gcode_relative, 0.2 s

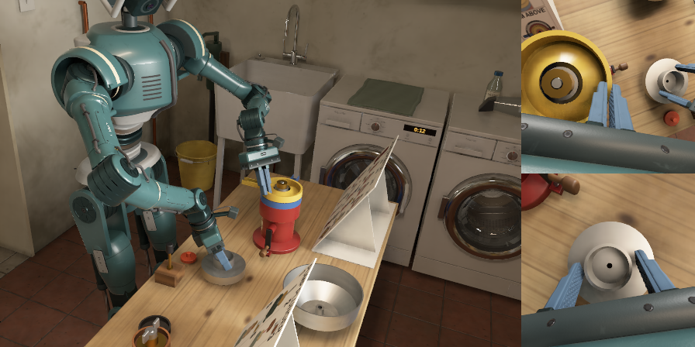R 384 -125 55, 35 26 -90, 60 -80 1, 70. L 433 48 194, 37 -23 -90, -54 -84 0, 5. Base. Camera 840 -1184 914, -29 84 -46, 93 36 7

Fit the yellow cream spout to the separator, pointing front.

T1 G91 G1 X-0.3 Y0.2 Z-3.8
T2 G91 G1 X0.0 Y0.0 Z0.0 A0.0 B0.0 C0.0 S0.5
